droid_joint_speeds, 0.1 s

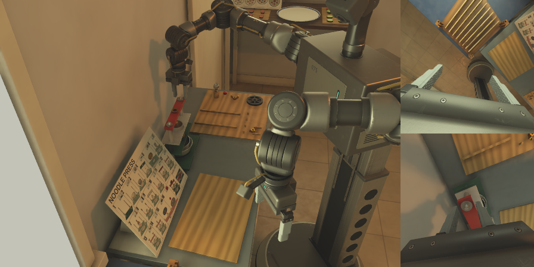R joints 111 61 -123 88 -76 10 64, 494 -536 263, 0 0 -100, -78 63 0, 41. L joints -40 142 44 95 -78 36 134, 517 391 471, 0 0 -100, 0 -100 0, 110. Torso joints 835. Base. Camera 831 888 1168, -22 -76 -61, -95 31 -4

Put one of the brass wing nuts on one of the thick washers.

[0.40, 0.24, -0.25, 0.50, -0.07, -0.02, 0.21, 0.63, -0.01, 0.00, 0.00, 0.01, 0.01, -0.01, 0.01, 0.00, 0.004, 0.000, 0.000, 0.00]
